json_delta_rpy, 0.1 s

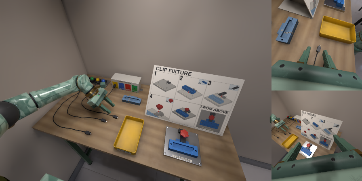R 391 -300 359, 69 48 -54, 61 -78 9, 110. L 476 272 65, 1 -65 -76, -100 -1 0, 42. Base. Head 16 43. Camera 129 23 581, 70 20 -68, 27 -96 0

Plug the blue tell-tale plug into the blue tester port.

{"left": {"position": {"x": -2.5, "y": -1.2, "z": -5.5}, "rotation": {"roll": -0.1, "pitch": 0.1, "yaw": -1.2}}}
